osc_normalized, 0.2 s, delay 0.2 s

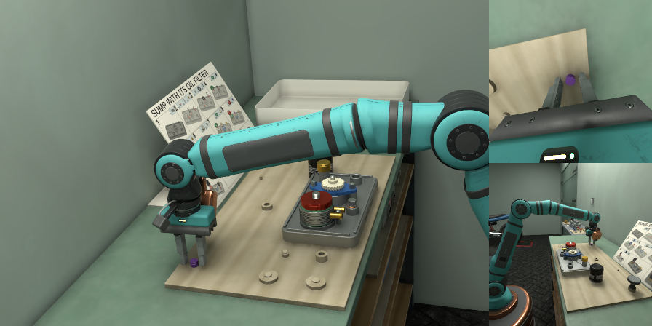R 845 11 30, 0 0 -100, 100 -6 0, 32. Camera 385 1150 788, 25 -88 -41, -97 -23 -10

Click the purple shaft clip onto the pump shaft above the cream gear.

[0.000, 0.001, -0.002, 0.000, 0.000, 0.000, 1.00]
